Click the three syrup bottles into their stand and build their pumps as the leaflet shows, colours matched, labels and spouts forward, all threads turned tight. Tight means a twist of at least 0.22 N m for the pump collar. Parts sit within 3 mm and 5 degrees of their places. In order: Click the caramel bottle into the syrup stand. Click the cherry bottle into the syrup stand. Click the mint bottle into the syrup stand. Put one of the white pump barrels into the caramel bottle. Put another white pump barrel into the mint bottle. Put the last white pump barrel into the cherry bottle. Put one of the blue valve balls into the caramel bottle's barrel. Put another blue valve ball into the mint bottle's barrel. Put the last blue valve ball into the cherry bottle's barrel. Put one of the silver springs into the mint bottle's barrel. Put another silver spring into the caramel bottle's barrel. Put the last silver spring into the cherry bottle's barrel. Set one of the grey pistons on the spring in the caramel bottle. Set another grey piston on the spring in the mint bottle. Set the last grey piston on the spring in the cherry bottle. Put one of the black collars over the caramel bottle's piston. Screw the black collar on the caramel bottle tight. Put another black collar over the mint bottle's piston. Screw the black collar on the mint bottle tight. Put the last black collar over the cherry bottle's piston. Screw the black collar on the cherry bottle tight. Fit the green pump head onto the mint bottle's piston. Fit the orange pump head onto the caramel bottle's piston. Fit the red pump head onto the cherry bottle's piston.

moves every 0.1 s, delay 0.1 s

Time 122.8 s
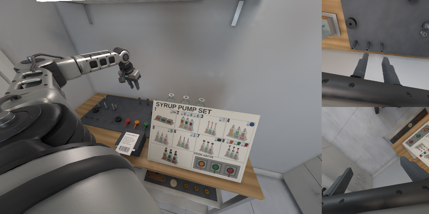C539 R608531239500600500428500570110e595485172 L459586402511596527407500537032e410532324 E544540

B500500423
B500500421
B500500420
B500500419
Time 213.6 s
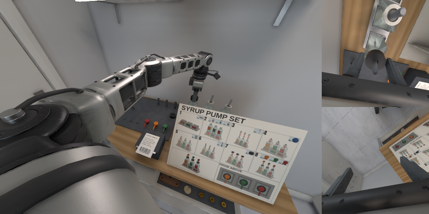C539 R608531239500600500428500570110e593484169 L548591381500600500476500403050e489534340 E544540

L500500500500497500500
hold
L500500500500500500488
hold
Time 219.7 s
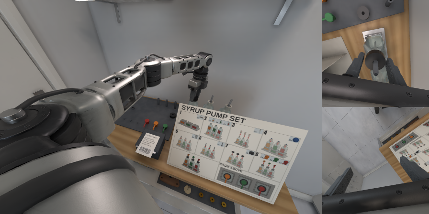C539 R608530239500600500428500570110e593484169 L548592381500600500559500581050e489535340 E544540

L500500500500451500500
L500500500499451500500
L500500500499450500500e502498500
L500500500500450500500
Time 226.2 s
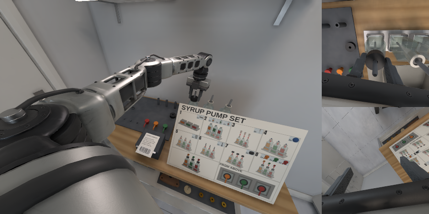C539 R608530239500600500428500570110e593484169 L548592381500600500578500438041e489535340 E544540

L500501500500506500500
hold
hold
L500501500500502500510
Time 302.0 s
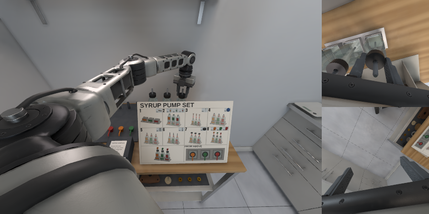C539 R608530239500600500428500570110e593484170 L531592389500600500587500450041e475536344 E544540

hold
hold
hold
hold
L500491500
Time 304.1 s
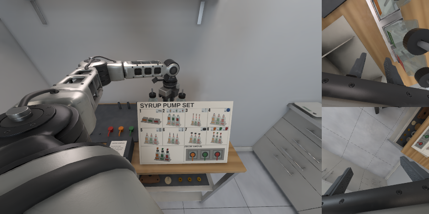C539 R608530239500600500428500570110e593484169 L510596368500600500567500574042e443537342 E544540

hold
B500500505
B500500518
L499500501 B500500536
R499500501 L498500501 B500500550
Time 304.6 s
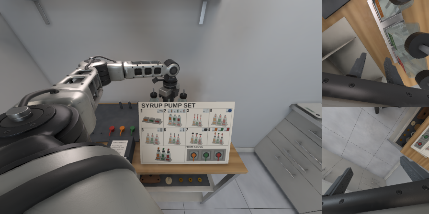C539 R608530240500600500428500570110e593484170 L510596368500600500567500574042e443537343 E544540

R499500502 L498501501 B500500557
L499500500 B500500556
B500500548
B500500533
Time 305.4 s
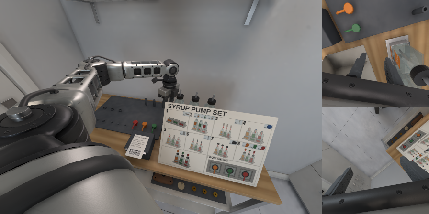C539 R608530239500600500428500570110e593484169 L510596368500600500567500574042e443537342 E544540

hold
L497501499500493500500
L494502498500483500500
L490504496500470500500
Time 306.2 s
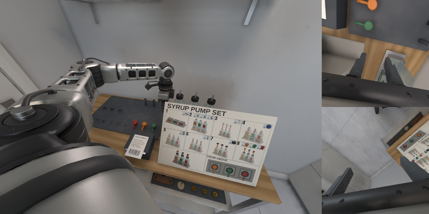C539 R608530239500600500428500570110e593484169 L503599365500600500504500600042e434538339 E544540

L484507494500453500500
L483508493499453500500e486496494
L483509494499454500500
L485514495500457500500
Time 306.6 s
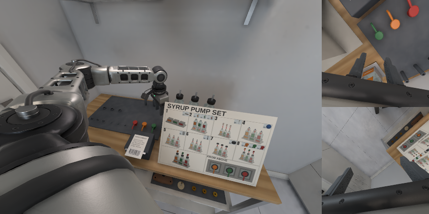C539 R608531239500600500428500570110e593484169 L495603363500600500437500578042e428537337 E544540

L486521494500461500500
L489526496500469500500
L492529497500477500500
L495523498500486500500
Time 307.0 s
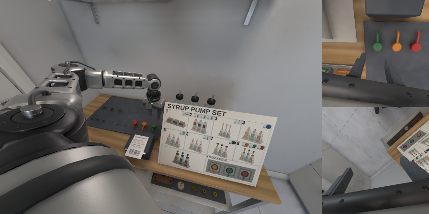C539 R608531239500600500428500570110e593484169 L489613361500600500406500534042e425539335 E544540

L498515499500493500500
L499509500500497500500
L499505500
L500502500
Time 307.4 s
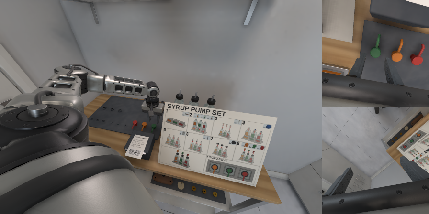C539 R608531239500600500428500570110e593484169 L488619360500600500403500524042e425540335 E544540

L500501500500500500500
hold
hold
hold
L500505500
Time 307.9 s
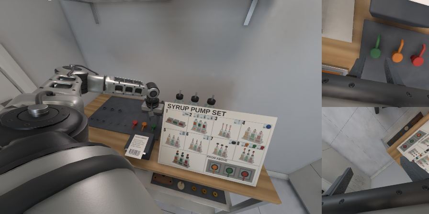C539 R608531239500600500428500570110e593484169 L488619360500600500403500524042e425540335 E544540

L500512500500499500500
L500519500
L500521500
L500517499
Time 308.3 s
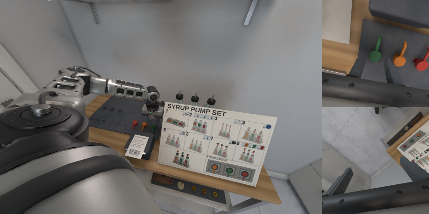C539 R608531239500600500428500570110e593484169 L488627360500600500403500523042e427543336 E544540

L500510500
L500505500
hold
hold
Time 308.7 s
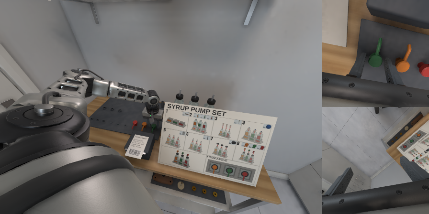C539 R608531239500600500428500570110e593484169 L488630360500600500403500523042e428544336 E544540

L500500500500499500483
hold
L500500500500500500500
hold
L500500500500500500494
hold
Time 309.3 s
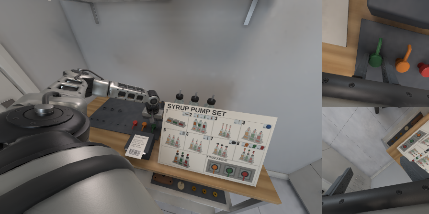C539 R608531239500600500428500570110e593484169 L488630360500600500403500522029e428544336 E544540

hold
L500491500
L500481500
L501467500
L502457501
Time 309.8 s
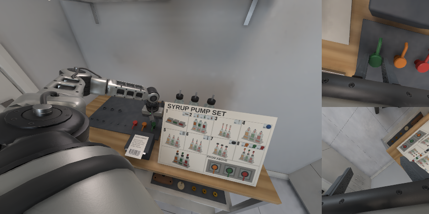C539 R608531239500600500428500570110e593484169 L488624360500600500403500522029e427542335 E544540

L506452502
L511453504
L518457506500501500500e510490507
L525462508
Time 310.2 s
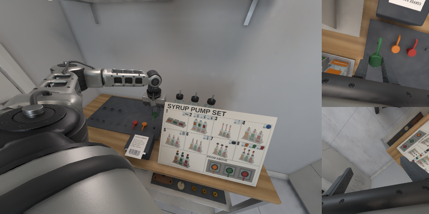C539 R608530239500600500428500570110e593484169 L493601362500600500403500523029e426537336 E544540

L532467510500501500500
L537472512
L541476514500501500500
L543479515500502500500
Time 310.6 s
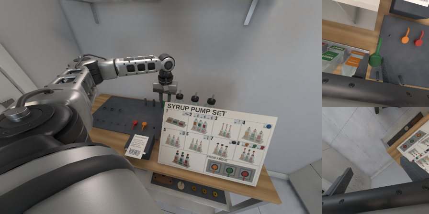C539 R608530239500600500428500570110e593484169 L507588366500600500403500524029e437535341 E544540

L544480515
L545480514
L545480514501501500500
L544481515501502500500
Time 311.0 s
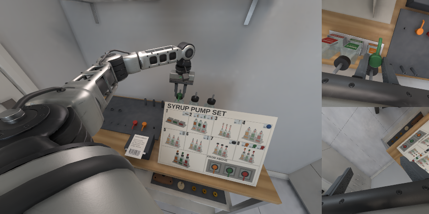C539 R608530239500600500428500570110e593484169 L529578374500600500403500526029e464532345 E544540

L544484515
L542487514
L531492511501501500500
L517496507
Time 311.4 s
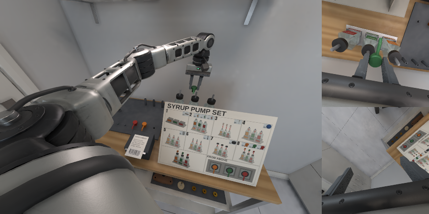C539 R608530239500600500428500570110e593484169 L546572379499600499404500528029e487528340 E544540

L508498504
L505499503
hold
hold
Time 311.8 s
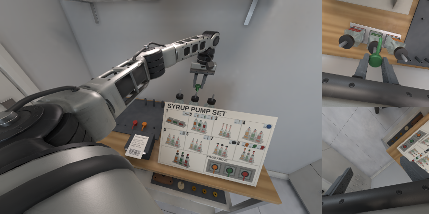C539 R608530239500600500428500570110e593484169 L549572380500600500404500528029e491527339 E544540

hold
hold
L500502500499500500500
L500504499
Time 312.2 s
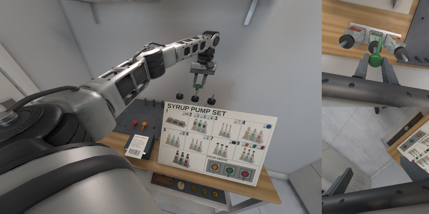C539 R608530239500600500428500570110e593484169 L549572380500600500404500528029e491527339 E544540

L500507499499500500500
L500510500498500500500
L500511500
L500511500499500501500
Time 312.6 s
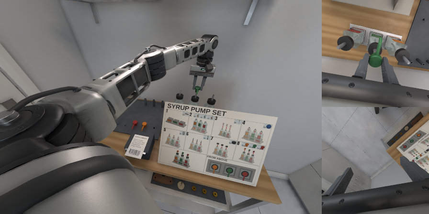C539 R608530239500600500428500570110e593484169 L549576380500600497404500528029e492529338 E544540

L500509500
L501506500499500500500
hold
L500501500
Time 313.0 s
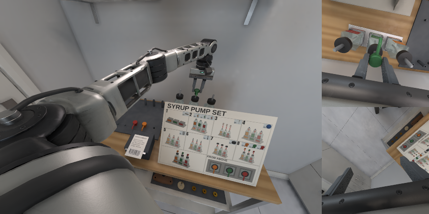C539 R608530239500600500428500570110e593484169 L549579380499600496404500528029e493530338 E544540

hold
hold
L500500500500500500510
hold
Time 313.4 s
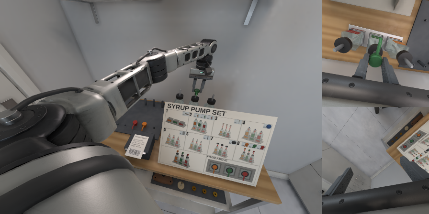C539 R608530239500600500428500570110e593484169 L549579380499600496404500528038e493530338 E544540

hold
hold
L500500500500500500503
hold
hold
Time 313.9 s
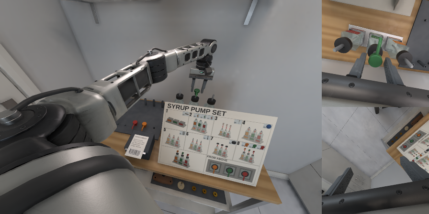C539 R608530239500600500428500570110e593484169 L549579380499600496404500528042e493530338 E544540

hold
L500492500
L499483499e499488500
L494477498
L487477497501500500500
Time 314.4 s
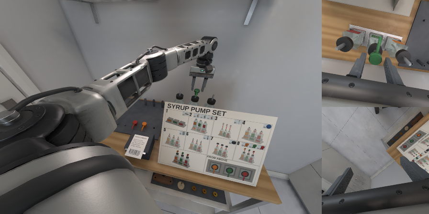C539 R608530239500600500428500570110e593484169 L549575380499600496404500528042e493528338 E544540

L478488496502500499500
L468502494502499499500
L461514492502499500500
L458521491502499500500
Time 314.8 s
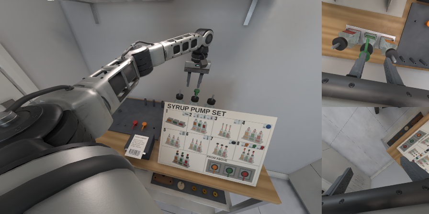C539 R608531239500600500428500570110e593484169 L537571378500600500404500527042e472529344 E544540

L456524491502499499500
L455525491502499499500e444510498
L455525490503499499500e447505494
L456525490
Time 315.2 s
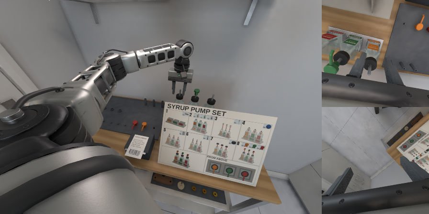C539 R608531239500600500428500570110e593484169 L520580374501600504404500526042e454533344 E544540

L458526491502500500500
L459527492503499499500
L460529492502499499500
L462532492502500500500
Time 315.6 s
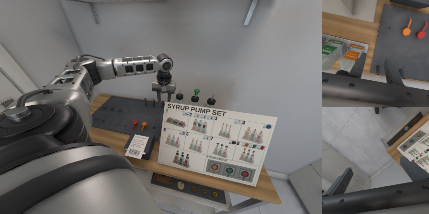C539 R608531239500600500428500570110e593484169 L499593370503600509403500525042e429536337 E544540

L464535492502500500500
L465536493502499499500
L466536493502499499500
L469533493502499500500
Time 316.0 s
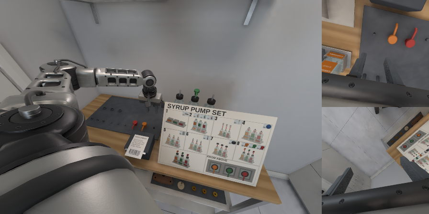C539 R608531239500600500428500570110e593484169 L483609366503599512403500524042e417536330 E544540

L477524495502500500500
L487514498
L493507499
L496504499
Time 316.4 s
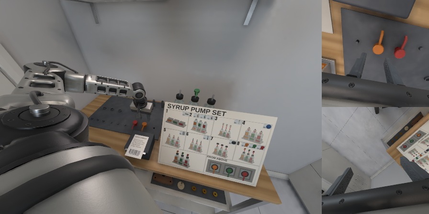C539 R608530239500600500428500570110e593484169 L474618364504599514403500524042e413535327 E544540

L498502499
hold
hold
L500504500500499500500
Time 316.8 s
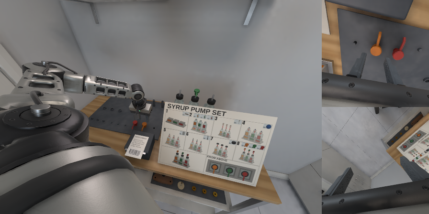C539 R608531239500600500428500570110e593484169 L473619364503599514403500524042e413535327 E544540

L500508500
L500513501500499500500
L500517501
L500517500
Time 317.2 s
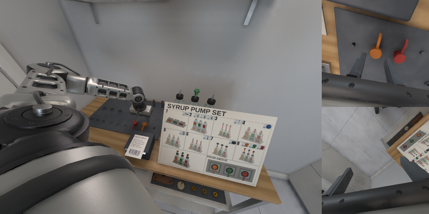C539 R608531239500600500428500570110e593484169 L473625364503599514403500523042e415536328 E544540

L500514500500499500500
L500510500
L499506500
L500503500
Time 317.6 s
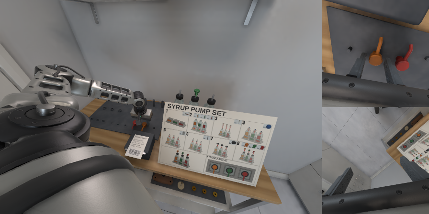C539 R608531239500600500428500570110e593484169 L473629364503599514402500522042e416538329 E544540

hold
hold
L500499500500500500483
hold
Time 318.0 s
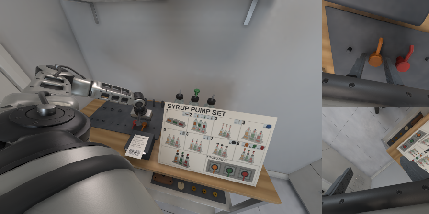C539 R608531239500600500428500570110e593484169 L473630364503599514402500522036e416538329 E544540

hold
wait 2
L500500501500500500494
hold
L500500500
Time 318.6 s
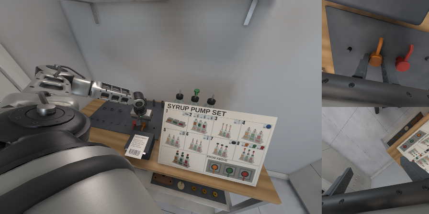C539 R608531239500600500428500570110e593484169 L473629364503599514402500522029e416538329 E544540

hold
L500499500
L500491500
L501481501
L506469502
L512461504500501500500
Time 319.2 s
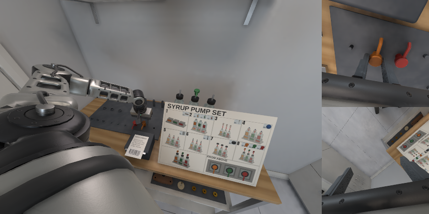C539 R608530239500600500428500570110e593484169 L474623365503599514402500522029e414536328 E544540

L520459508
L527461512
L533464514500501500500
L536466515e526501518
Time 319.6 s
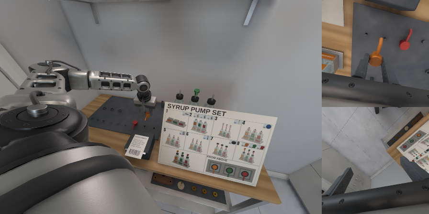C539 R608530239500600500428500570110e593484169 L482608368504599515403500523029e417536330 E544540

L537466516500501500500e531497519
L537465516500502500500
L537466515
L537466515500501500500
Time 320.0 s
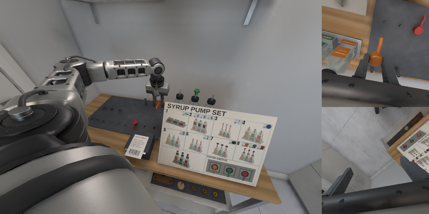C539 R608530239500600500428500570110e593484169 L500590376504599514403500525029e434535340 E544540

L537467516500501500500
L537470516
L538476516501501500500
L536482515501502500500
